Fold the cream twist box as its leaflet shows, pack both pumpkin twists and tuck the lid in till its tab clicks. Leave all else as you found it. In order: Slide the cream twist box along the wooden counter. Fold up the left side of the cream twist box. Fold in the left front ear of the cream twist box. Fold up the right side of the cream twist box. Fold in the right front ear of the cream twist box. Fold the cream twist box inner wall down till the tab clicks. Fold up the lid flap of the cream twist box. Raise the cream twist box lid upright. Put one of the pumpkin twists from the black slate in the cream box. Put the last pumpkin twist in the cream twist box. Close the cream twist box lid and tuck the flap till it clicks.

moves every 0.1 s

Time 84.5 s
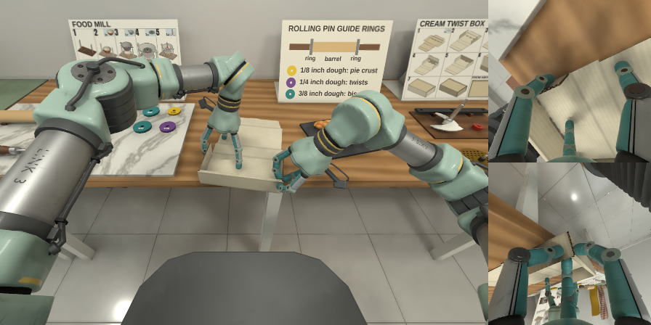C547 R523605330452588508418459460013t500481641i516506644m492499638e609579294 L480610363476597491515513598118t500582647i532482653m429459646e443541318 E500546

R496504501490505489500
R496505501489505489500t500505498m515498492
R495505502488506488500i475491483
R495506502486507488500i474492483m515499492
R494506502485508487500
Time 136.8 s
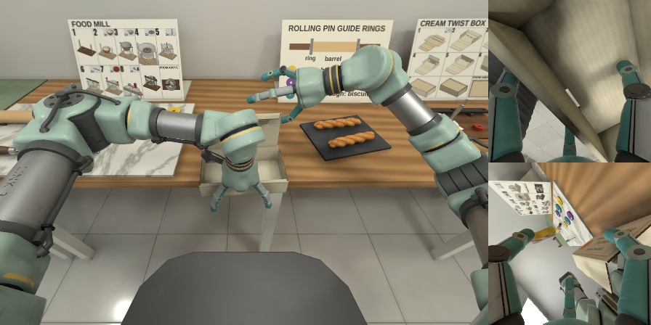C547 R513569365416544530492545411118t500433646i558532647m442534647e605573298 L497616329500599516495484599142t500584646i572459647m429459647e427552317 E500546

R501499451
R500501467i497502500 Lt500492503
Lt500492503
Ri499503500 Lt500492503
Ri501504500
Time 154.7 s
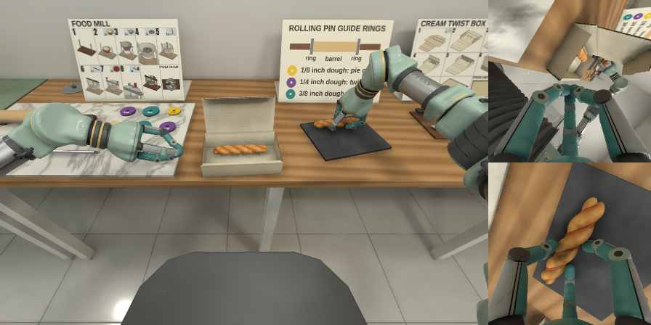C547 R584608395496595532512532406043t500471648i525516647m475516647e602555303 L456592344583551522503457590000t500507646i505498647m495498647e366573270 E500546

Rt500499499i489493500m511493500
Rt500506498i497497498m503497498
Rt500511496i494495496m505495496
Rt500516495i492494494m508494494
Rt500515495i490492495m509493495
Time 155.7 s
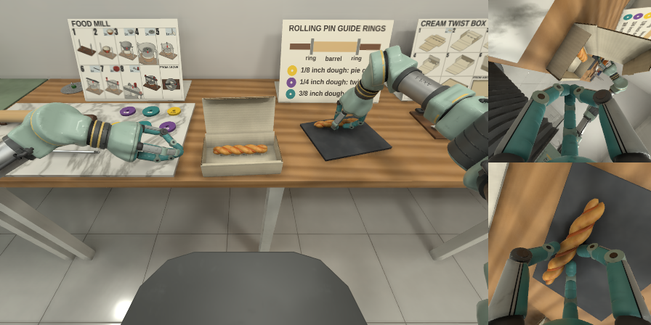C547 R584608395496595532512532406028t500475647i516512644m483512644e602555303 L456592343583551522503457590000t500507646i505498647m495498647e366573270 E500546

R499458492505500501500
R492445486509500501500
R482446478510500501500
R467461469508501501500
R455477464505501501500
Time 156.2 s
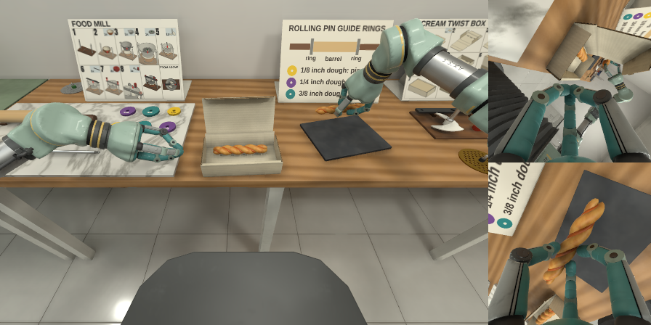C547 R578590389495591542512542410028t500475647i516512644m484512644e609548298 L456592344583551522503456590000t500507646i505498647m495498647e366573270 E500546

R446490462
R442498460501501501500
R441501460500501501500
R441502459499502500500
R441501460
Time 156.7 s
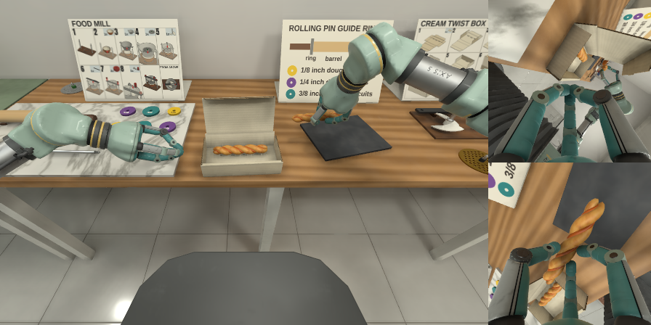C547 R555589374496590543510543410028t500475647i516512644m484512644e610547297 L456592344583551522503457590000t500507646i505498647m495498647e366573270 E500546

R441501460499501500500
R441501460499501500500
R441502460e464504523
R440502461499502500500
R440502463
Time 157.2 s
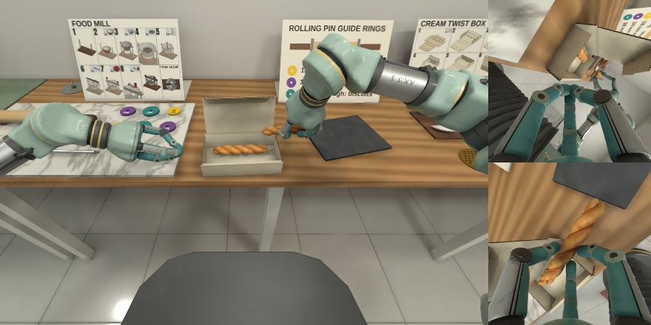C547 R532589359497591542508543410028t500475647i516512644m484512644e600545304 L456592344583551522503457590000t500507646i505498647m495498647e367573270 E500546

R438502468499502501500
R436502473499502501500
R433504481497502500500
R434505488495502500500
R443509497490502499500
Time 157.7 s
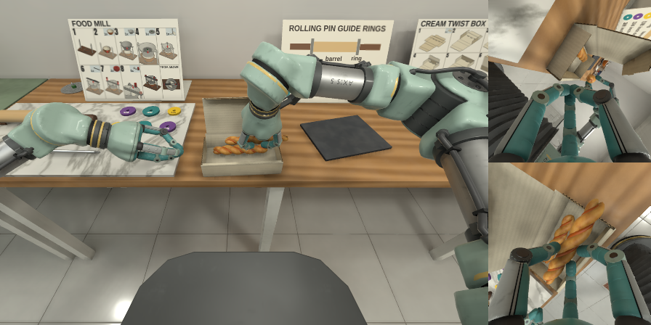C547 R506590351498592539505539408028t500475647i516512644m484512644e579543313 L457592344583551522503457590000t500507646i505498647m495498647e367573270 E500546

R457512503484502499500
R475515508480501499500
R488515509478500500500
R497511507484500501500
hold
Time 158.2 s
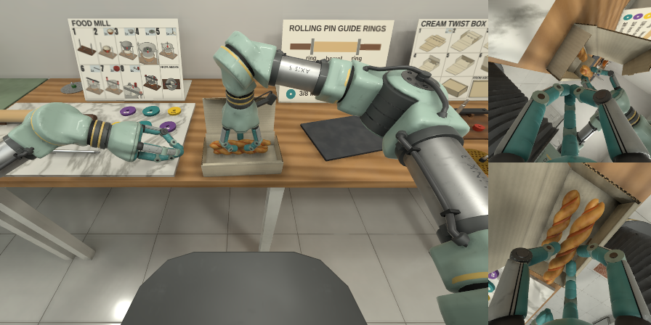C547 R497596354500599515504515401028t500475647i516512644m484512644e563544316 L457592344583551522503457590000t500507646i505498647m495498647e367572270 E500546

hold
hold
hold
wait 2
R501500498
R502500497
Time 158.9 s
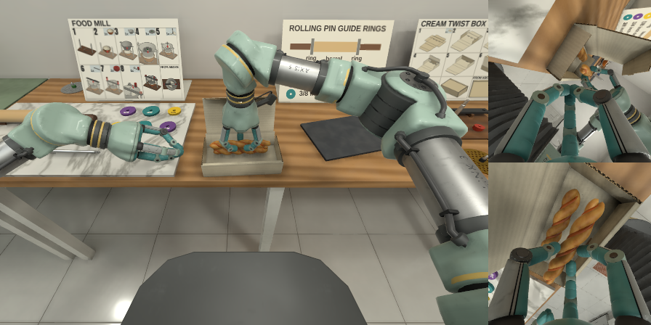C547 R497596354499599514504514401028t500475647i516512644m484512644e563545316 L457592344583551522503457590000t500507646i505498647m495498647e367573270 E500546

hold
hold
hold
hold
R501510498499500499500
R501519498498500499500
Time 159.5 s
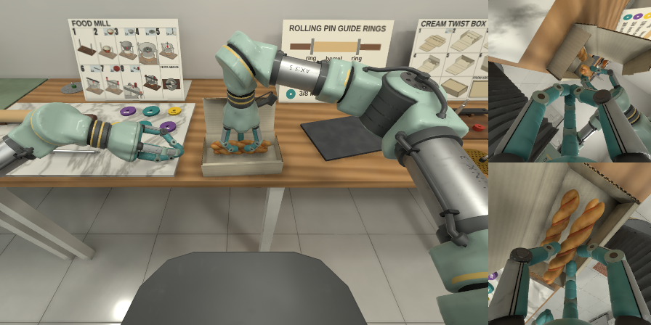C547 R498597354500599514504514401028t500475647i516512644m484512644e563545316 L457592344583551522503457590000t500507646i505498647m495498647e367573270 E500546

R501528498497499499500
R502530498496499500500
R502530498
R502527498
R501519498500500500500
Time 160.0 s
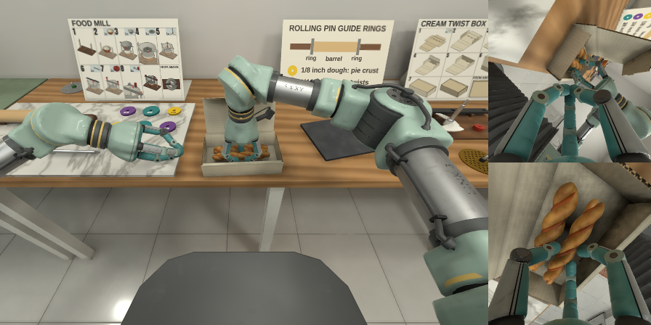C547 R498608354500600510505510401028t500475647i516512644m484512644e563551317 L457592343583551522503457590000t500507646i505498647m495498647e367572270 E500546

hold
hold
hold
R501496497t500508497i498495499m502496499 L505501499
R501488495t500497499i508501501m492501501 L509502500
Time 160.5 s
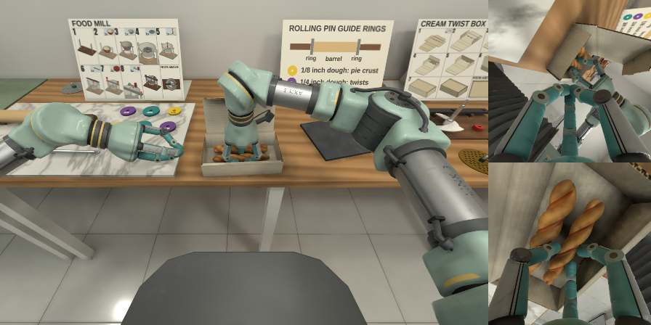C547 R498609354500599510505510401028t500475647i516512644m484513644e563553317 L457592344583551522503457590000t500507646i505498647m495498647e367573271 E500546

R501474495t500484500i519508502m481508502 L513502500
R500461496t500481500i522510502m478510502e491482500 L514502500
R500453497504500500500t500484500i518509501m483509501 L514502500
R498451497508500501500i509505501 L515502499
R498452497511500501500 L514503500500500501500
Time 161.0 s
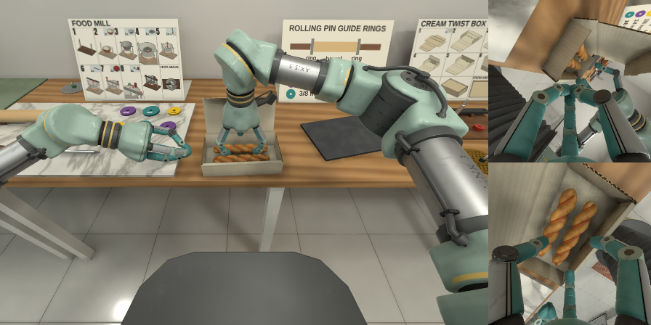C547 R498593353500599515505515401073t500455646i538522646m462522646e563544316 L462593344583551522503457590000t500507646i505498647m495498647e369574273 E500546

R498452497512500501500m499500500 L514503500
R498452498513500501500 L514503500
R498452499513500501500 L515503500
R498453503511500501500 L514503500
R498455508508500500500 L514504500
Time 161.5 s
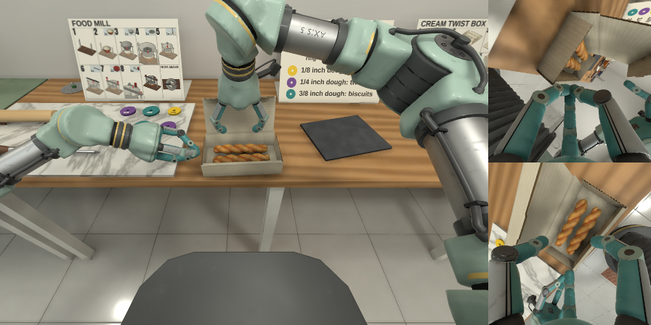C547 R496574354499595531505531405074t500455646i539523647m461522646e564532314 L467594345583551522503457590000t500507646i505498647m495498647e371575277 E500546

R498460518 L512506500
R498467527502500500500 L510508499
R498477536 L507507499
R499486539
R500494529
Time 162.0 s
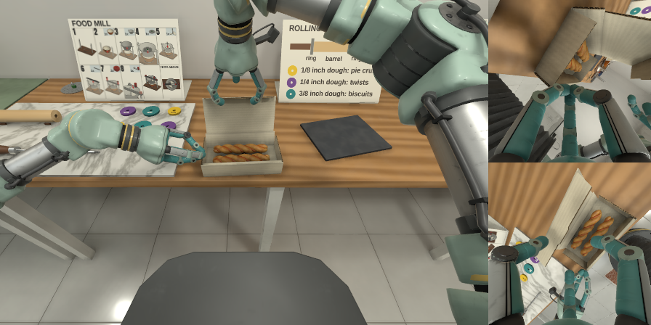C547 R495563367499594533505533406074t500455646i539523647m461522646e558523312 L470596345583551522503457590000t500507646i505498647m495498647e373576278 E500546

hold
R501500504
hold
hold
R501501498
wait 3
L502500499
hold
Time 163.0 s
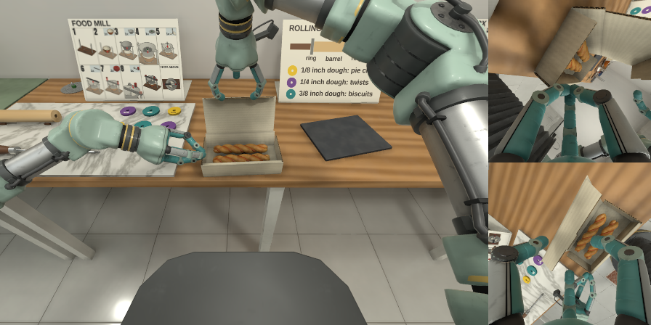C547 R495563370499594534505534406074t500455646i539523647m461522646e556523312 L470596345583551522503457590000t500507646i505498647m495498647e373576279 E500546

hold
hold
Ri511506500m490506500 L501500498
Ri513508500m486508500
Ri511506501m490506501
Ri508504501m493504501
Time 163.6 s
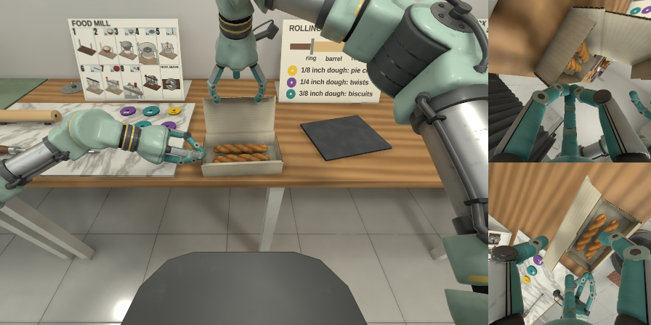C547 R495563370499594534505534406092t500455646i551529647m449529647e556523312 L470596345583551522503457590000t500507646i505498647m495498647e373576279 E500546

Ri506503501m495503501
Ri506503500m495503501
Ri506504500m495503500
Ri505503500m495503500
Ri505503500m495503500
Ri505503500m496503500
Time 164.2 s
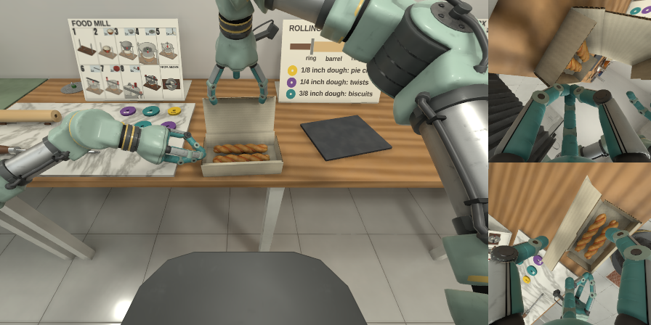C547 R495563370499594534505534406107t500455646i561535648m440534648e556523312 L470596345583551522503457590000t500507646i505498647m495498647e373576279 E500546

Ri505503499m496503500
Ri505503499m496503500
Ri505503499m496502500
Rm495502500
R501505502i504502499m495502499 L501503498
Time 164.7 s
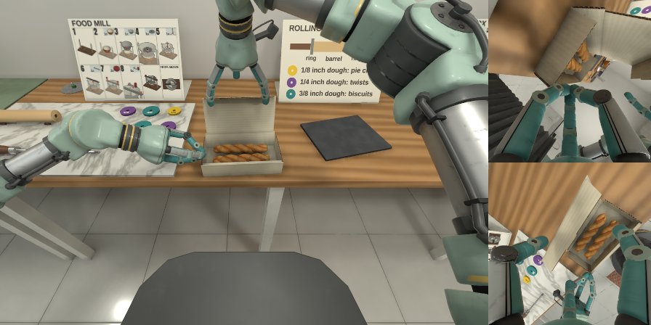C547 R495563370499594534505534406118t500455646i568539647m433538648e556523312 L470596345583551522503457590000t500507646i505498647m495498647e373576279 E500546

R500514509i503502500m495503499 L501509498499499500500
R500524516t500501500 L501514498
R500531519 L501518498
R500534516498500501500t500502500 L501515498
R501536510496500500500
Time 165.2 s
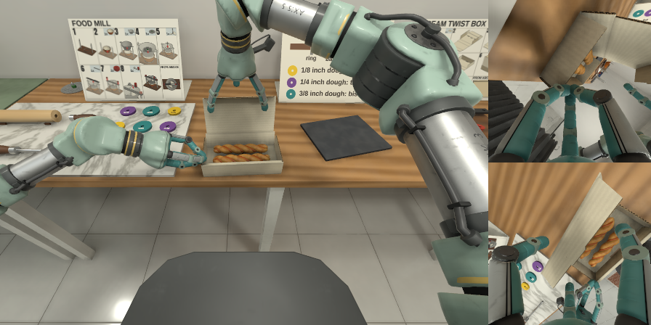C547 R495572377499594533505533406123t500456646i571541647m429541647e554529314 L470600345583551522502457590000t500507646i504498646m494498647e373578278 E500546

R501537502494500500500t500502500e480534507
R502539496492500500500e482532506 L502507498t500475483
R501532486492500500500e490527504
R502519475493500500500
R503505466494500500500
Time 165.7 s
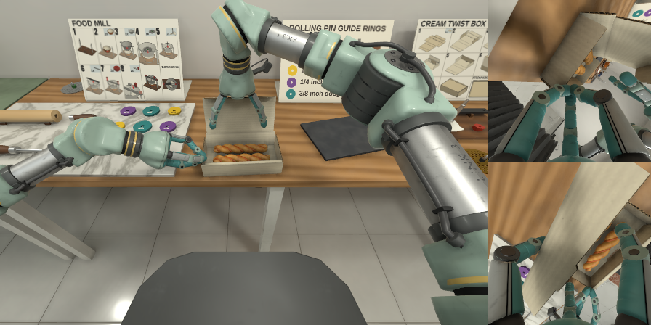C547 R495584373499597524505524403122t500457646i571541647m429541647e553537316 L470600345583551523502457590000t500507646i504499646m494499647e373578278 E500546

R503499461495500500500
R503498458495500500500t500503498
R503500458495500500500
R503504458494500500500t500504498
R503509460493500500500
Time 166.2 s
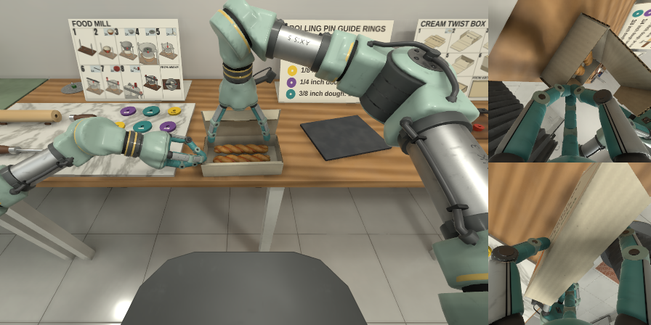C547 R496584358499598517505517402121t500458645i571541647m429541647e560536316 L470600345583551523502457590000t500507646i504499646m494499647e373578278 E500546

R503516463492500499500
R502524469491500499500
R502525477492499499500
R502520486494499500500
hold
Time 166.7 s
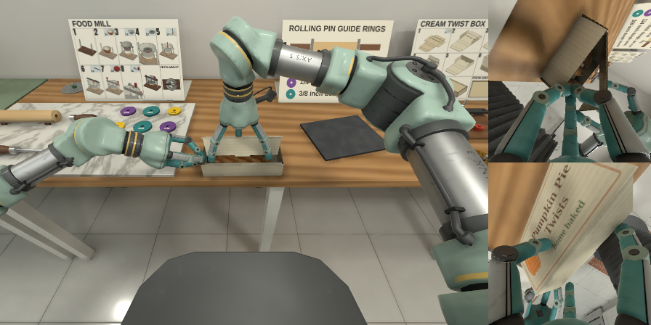C547 R497591348500600508506508400120t500460644i571541647m429541647e562541316 L470600346583551523502457590000t500507646i504499646m494499647e373579278 E500546

R501505497498500500500
hold
hold
Ri501500498m501499499
Ri494496502m509495503
R501502499i484490505m516490505
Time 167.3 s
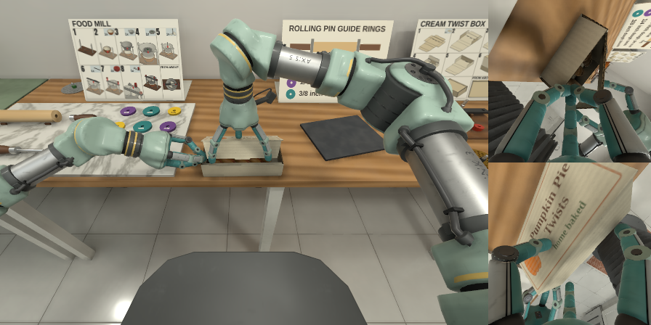C547 R497591348500600507505507400117t500461644i570540647m432539647e562541316 L470600346583551523502457590000t500507646i504499646m494499647e373579278 E500546

Ri484491505m516490505
Ri483491504m517490503
Ri483490503m517491502
Ri484490502m517491501
Ri484489501m517491500
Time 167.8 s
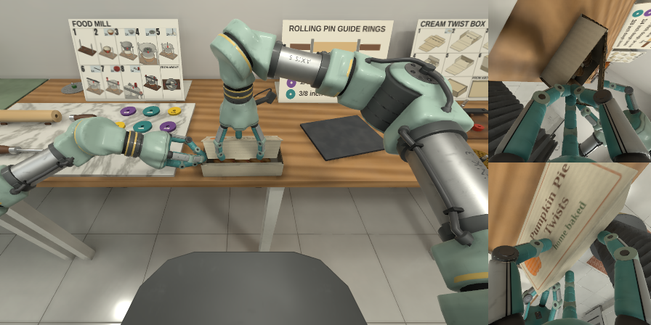C547 R497592348500600507505507400080t500461644i547528653m457525652e562541316 L470600346583551523502457590000t500507646i504499646m494499647e373579278 E500546

Ri484488500m516490499
Ri485488499m516490498
hold
hold
hold
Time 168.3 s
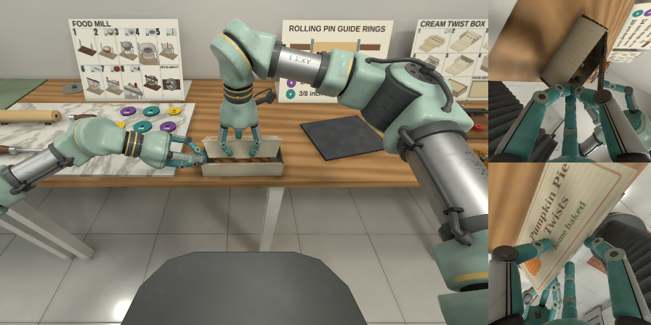C547 R497591348500600507505507400052t500461644i531517652m476514651e562541316 L470600346583551523502457590000t500507646i504499646m494499647e373579278 E500546

hold
hold
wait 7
R501502499501501500500
R501505497507502500500
R501509495513504501500e505515501
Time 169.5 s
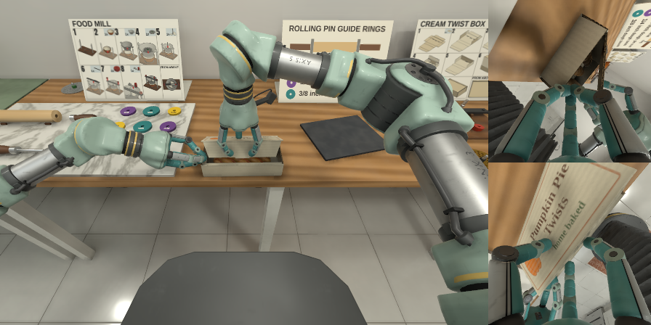C547 R497592348500599510504510401051t500461644i530516652m476514651e563541316 L470600346583551523502457590000t500507646i504499646m494499647e373579278 E500546

R501512494517504501500e508520501
R501513494517503501500
R501513495512501501500i496497499
R501511496i493496498 L501506498
R501508497i491495498 L495501498499502501500
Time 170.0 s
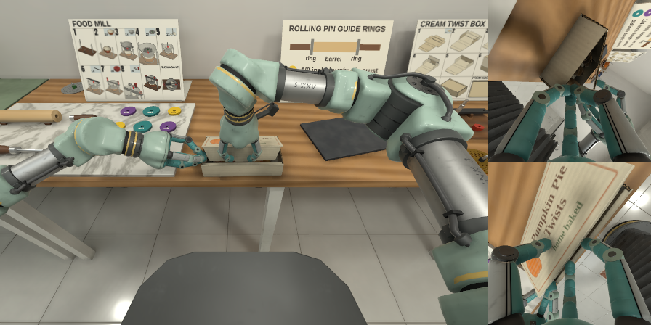C547 R497596346499596528501528404048t500460644i526514651m477514651e566546317 L470600346583551523502457590000t500507646i504499646m494499647e373579278 E500546

R500505498500500500500m500499500 L488495498499504501500
R500504496497500500500i497497499m502498499 L479489498
R500504494494500500500i501498500m504498499 L473483498i469517472
R500503493 L469480497
R500502494496500500500 L470480497
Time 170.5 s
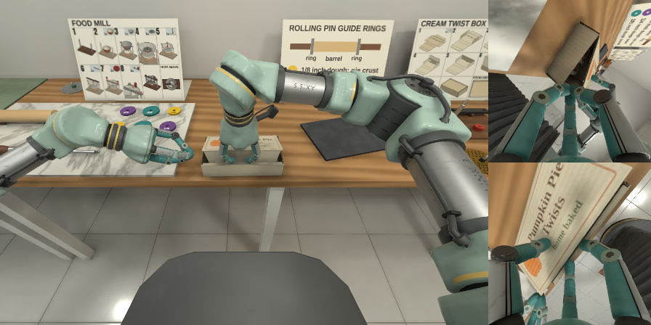C547 R497597345500597524501524403044t500459644i524512651m480512650e566547316 L461595345583552519506458590000t500507646i505498647m495498647e370575275 E500546

Ri500499500 L479486498
L489492498
R501501498
hold
hold
R501501495496500500500 Lt500476484i470517473m531517473
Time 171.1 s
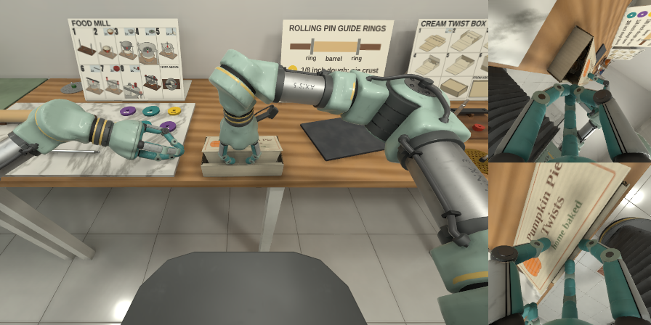C547 R497597344500597523501523403044t500459644i524511651m481512650e566547316 L457593345583552519506458590000t500507646i505498647m495498647e368573272 E500546

R501500491492500500500 Lt500491493i484508486m517508486
R501500488488500500500 Lt500521501i515490500m486490500
R501500487487499500500 Lt500541501i533480501m467480501
R501502488490500500500 Li538477501m462477501
R501504489493500500500 Lt500528499i531482500m469482500
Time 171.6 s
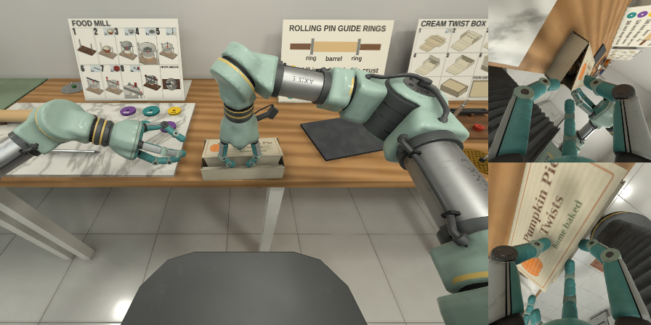C547 R497597341500599510501510401044t500459644i524511651m481512650e565547316 L457593345583552519506458590056t500541648i529483648m471483648e368573272 E500546

R501506489496500500500
R501508489
R501510490
R501511491
R501511492
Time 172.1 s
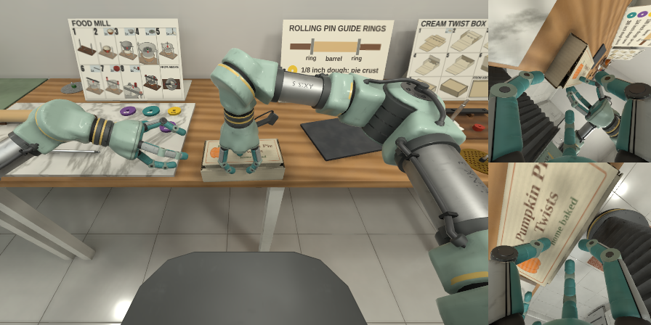C547 R497600338500600507501507400044t500459644i524511651m481512650e566549316 L457593345583552519506458590089t500552646i546474646m455474647e368573272 E500546

R501510493
R501511493
R501511495
hold
hold
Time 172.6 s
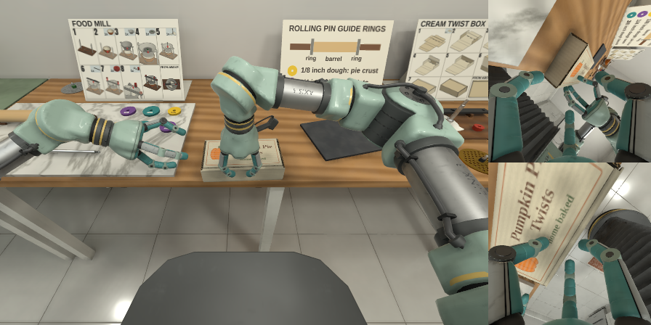C547 R497601337499600509501509400046t500456644i524511651m481512650e566550317 L457593345583552519506458590089t500552646i546474646m454474647e368573273 E500546

hold
hold
hold
R503489495t500507503i510508496m486508497 L496496496498496505500
R507471494498500500500t500500504i515512496m481511497 L491491493496491511500
R521461496500500503500m482510497 L487485490494487516500
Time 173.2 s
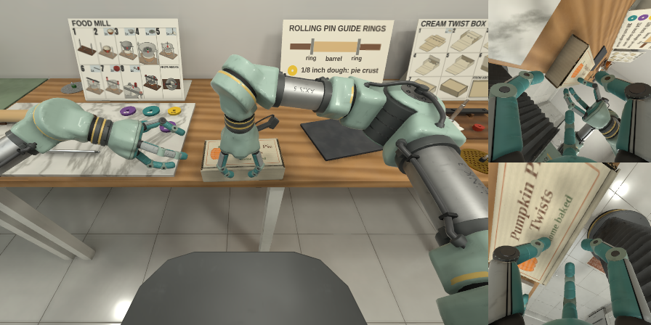C547 R498599336500600508501508400055t500460646i530516648m472517648e567549316 L456592344581555521504459591089t500552646i546474646m454474647e368571272 E500546

R537459500504499506500t500496501 L486483488493485518500
R552470504507499509500t500497499i504502499 L486483488493485518500
R560479508508499510500 L487484489493484518500
R563485510509499511500e566515477 L486484490493484518500
R563487510509499510500 L487485490493485517500
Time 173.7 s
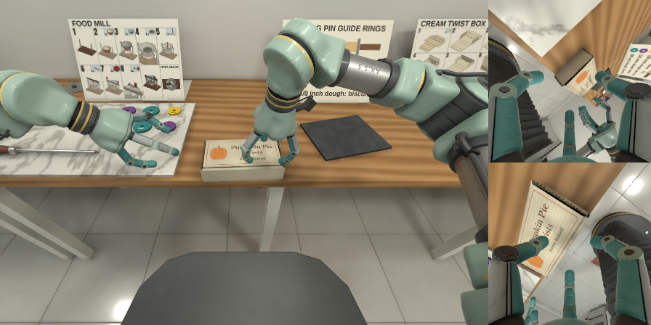C547 R515587338489598517501517401074t500455647i538522647m461523646e588545310 L449586341560575529494468595089t500552646i546474646m454474647e365560272 E500546

R563486510509499510500 L490489492495489512500
R563487509509499510500 L495493495497494507500
R563487509509499511500 L498498497
R560488509509499510500
R544491506507499507500
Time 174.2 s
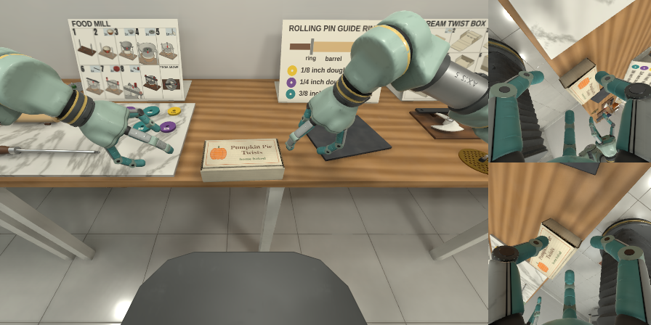C547 R539581343475593528499529404074t500455647i539522646m461523646e614550294 L445583339548582531488471595089t500552646i546474646m454474647e366555274 E500546

R525495503504499504500
R509498500
hold
hold
hold
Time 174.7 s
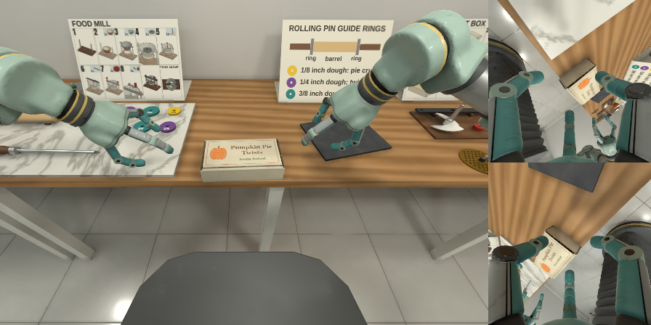C547 R546580344472591531499532405074t500455647i539522646m461523646e619552289 L445584339548582531488471595089t500552646i546474646m454474647e366555274 E500546

hold
hold
R498500498
hold
hold
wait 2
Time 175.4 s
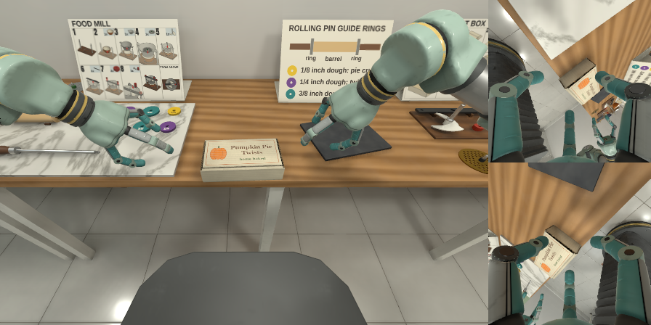C547 R545580344472591531499532405074t500455647i539522646m461523646e619552289 L445584339548582531488471595089t500552646i546474646m454474647e366555274 E500546

R483506494501501498500
R465511489501501495500
R449515484502501492500
R443516483502502491500
R442516483502502491500
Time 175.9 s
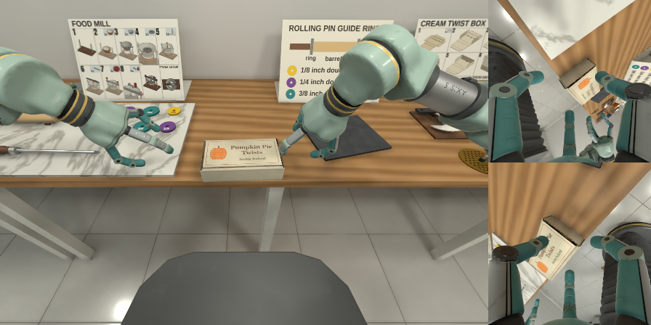C547 R531584340480592533500534406074t500455647i539522646m461523646e609550298 L445584339548582531488471595089t500552646i546474646m454474647e366555274 E500546

R442517483502502491500
R443517483502502491500
R443517482502502491500
R443518482502502491500
R445520483502501491500
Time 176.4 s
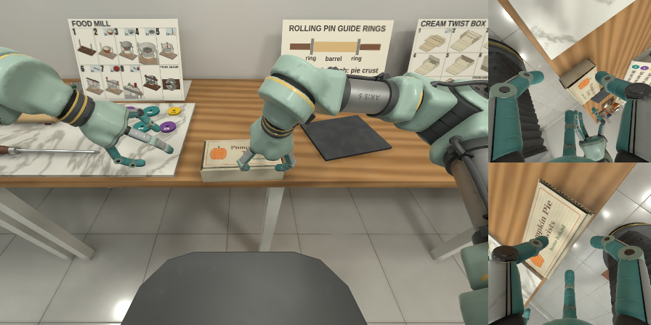C547 R508591334492593536502536407074t500455647i539522646m461523646e585546311 L446584339548582531488471595089t500552646i546474646m454474647e366555274 E500546

R453528486500501493500
R464535490498501494500e454514511
R479535494e473518506
R490530497
R497523499
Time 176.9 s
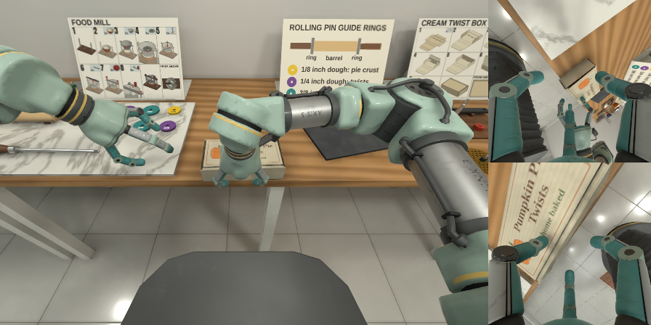C547 R497602332499594534503534406074t500455647i539522646m461523646e567547316 L446583339548582531488471595089t500552646i546474646m454474647e367555274 E500546

R500519500
R500513500
hold
R501509500
Rt500501501
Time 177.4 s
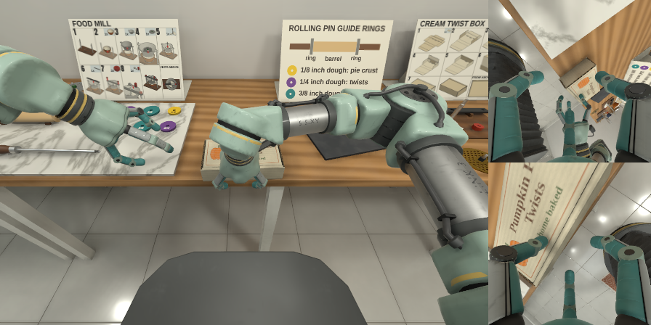C547 R497605333499593537503537407074t500454646i539522646m461523646e567550317 L446583340548582531488471595089t500552646i546474646m454474647e366555275 E500546

hold
hold
R501499498t500501502
R501488497
R501475496498499500500
R501465495501499500500
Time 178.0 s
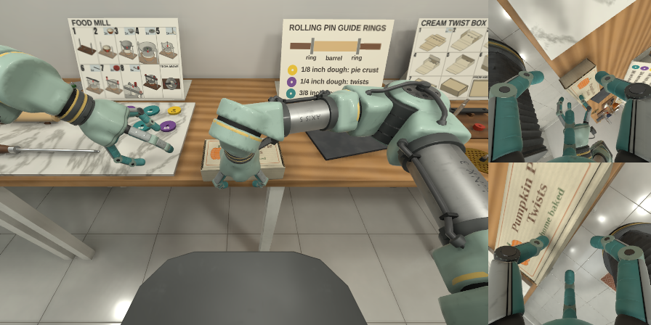C547 R497602332499593536503536407073t500455648i539522646m461523646e567547316 L446583339548582531488472595089t500552646i546474646m454474647e366555274 E500546

R501470494t500500499
R501482495502500500500
hold
hold
hold
